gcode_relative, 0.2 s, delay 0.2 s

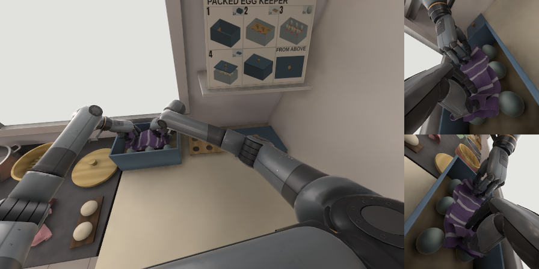R 650 100 915, 17 -3 -98, 33 94 3, 18, tips 17 25 123, 24 58 126, 6 62 125, -13 41 62. L 659 246 916, 17 -2 -98, -19 98 -5, 16, tips 17 -29 123, 25 -61 126, 6 -62 124, -13 -42 61. Base. Camera 128 -16 1457, 66 -14 -74, -20 -98 0

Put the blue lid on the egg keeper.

T1 G91 G1 X-0.1 Y-1.8 Z-0.1 A0.0 B0.0 C0.0 S38.8
T1 M100 (index) -0.1 2.1 0.0
T2 G91 G1 X0.0 Y2.5 Z-0.1 A0.0 B0.0 C0.0 S39.0
T2 M100 (index) 0.3 -1.1 -0.3
T2 M100 (middle) 0.0 -1.0 0.6
